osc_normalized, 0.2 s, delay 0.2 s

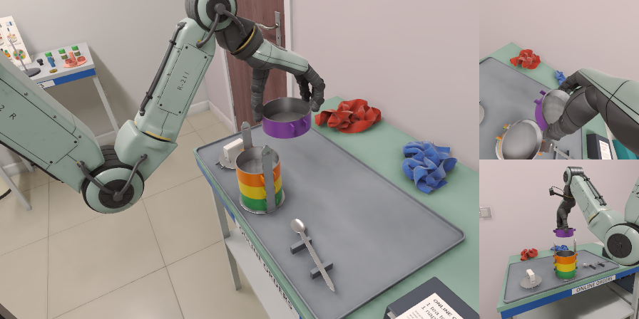R 585 -117 262, 1 -1 -100, 92 -40 1, 100, tips 19 -1 150, 28 116 151, 5 119 150, -16 115 146. Base. Camera 129 -539 604, 48 63 -61, 73 -67 -12

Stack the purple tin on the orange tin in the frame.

[-0.110, 0.093, -0.038, -0.002, -0.007, 0.016, -0.47, 0.000, 0.000, 0.000, 0.000, 0.000, 0.000, 0.000, 0.000, 0.000, 0.000, 0.000, 0.000, 0.000, 0.000, 0.000]
